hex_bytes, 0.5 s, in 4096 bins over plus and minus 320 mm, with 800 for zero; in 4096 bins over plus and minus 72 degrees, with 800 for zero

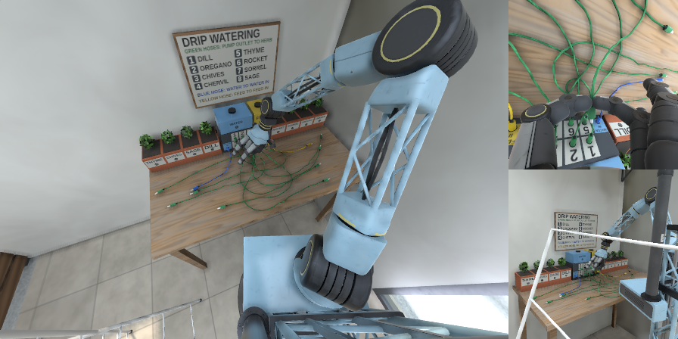R -10 681 607, -32 94 -8, -78 -31 -55, 0, tips 0 -14 157, 30 94 177, 0 8 160, -30 94 176. Base. Head -2 54. Camera 1605, 0 81 59, 100 0 0

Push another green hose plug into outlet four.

65B57C82F7EF7AB91DFFF800800800800800800800800800800800800800800800800800
